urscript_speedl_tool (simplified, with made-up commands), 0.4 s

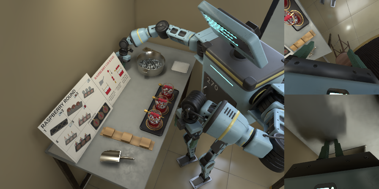R -150 1096 1292, -14 97 -22, 86 1 -51, 18. L 189 782 490, -1 100 0, 42 0 -91, 110. Base. Camera 1970, 1 74 68, 100 -1 0

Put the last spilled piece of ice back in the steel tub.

right: speedl(in_tool([0.000, 0.000, 0.000, 0.00, 0.00, 0.00]), a=5)
right: rq_move(224)
left: speedl(in_tool([0.000, 0.000, 0.000, 0.00, 0.00, 0.00]), a=5)
left: rq_move(1)
set_base([0.000, 0.000, 0.000])
